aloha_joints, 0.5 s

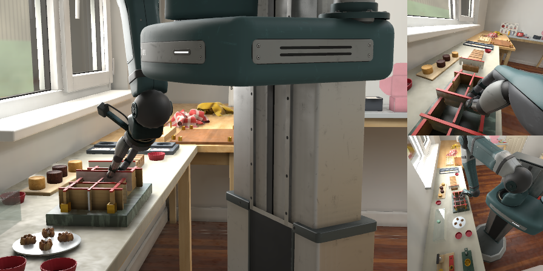R joints 92 68 129 -68 48, 79 -433 86, 43 -38 -82, -62 -78 4, 0, tips 15 39 124, 21 52 126, 4 54 125. Torso joints 837. Base. Camera 443 719 356, -45 -88 -16, -89 46 -1
[1.607, 1.183, 2.260, -1.187, 0.834, 0.00, 0.015, 0.039, 0.124, 0.021, 0.052, 0.126, 0.004, 0.054, 0.125, 0.837, 0.000, 0.000, 0.000]

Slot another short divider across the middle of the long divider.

[1.607, 1.222, 2.230, -1.197, 0.835, 0.00, 0.016, 0.052, 0.119, 0.020, 0.042, 0.122, 0.004, 0.050, 0.123, 0.837, 0.000, 0.000, 0.000]
